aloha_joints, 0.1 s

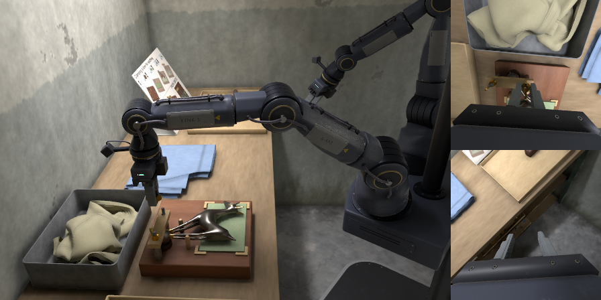R joints -64 16 -47 121 -26 24 42, 451 -107 156, 52 10 -85, -5 -99 -14, 50. L joints 37 42 -12 33 -6 91 -10, 458 640 162, -1 -1 -100, 59 -81 0, 17. Torso joints 443. Base. Camera -211 1105 731, 59 -65 -49, -76 -65 -5
[0.647, 0.736, -0.216, 0.580, -0.097, 1.594, -0.177, 0.16, -1.118, 0.286, -0.812, 2.108, -0.449, 0.421, 0.740, 0.46, 0.443, 0.000, 0.000, 0.000]

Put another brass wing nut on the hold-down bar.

[0.649, 0.731, -0.217, 0.616, -0.097, 1.563, -0.177, 0.00, -1.118, 0.286, -0.812, 2.108, -0.449, 0.421, 0.740, 0.46, 0.443, 0.000, 0.000, 0.000]
